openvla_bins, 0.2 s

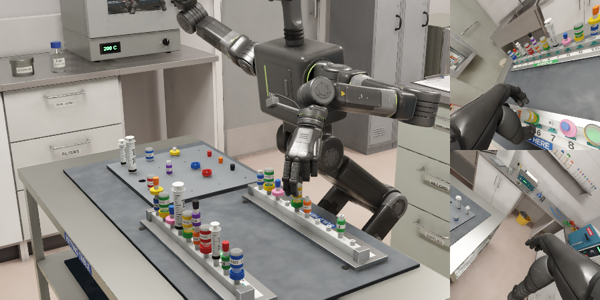R -263 -485 2173, 2 94 33, -87 19 -46, 96, tips 15 -12 123, 21 106 124, 4 106 125, -13 107 122, -28 104 102. L 165 83 1472, 1 93 36, 36 -34 87, 46, tips 15 -16 124, 24 -77 125, 6 -78 125, -10 -41 63, -21 -40 57. Base. Camera 1534, -2 -94 -33

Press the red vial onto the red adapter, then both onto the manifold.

128 128 128 128 128 128 255 128 128 128 128 128 128 128 128 128 128 128 128 128 128 128 128 128 128 128 128 128 123 128 128 128 128 128 128 128 128 128 128 129 129 128 128 129 128 128 128
